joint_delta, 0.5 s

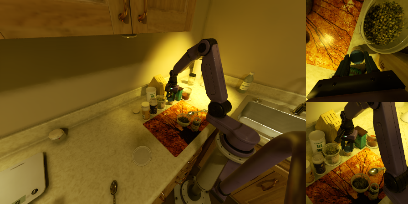R joints 8 1 28 112 0 41 50, 483 -76 54, 0 0 -100, 86 51 0, 42. Camera 46 484 532, 61 -52 -59, -65 -76 0

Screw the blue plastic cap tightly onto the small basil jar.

R442580515509500474914490
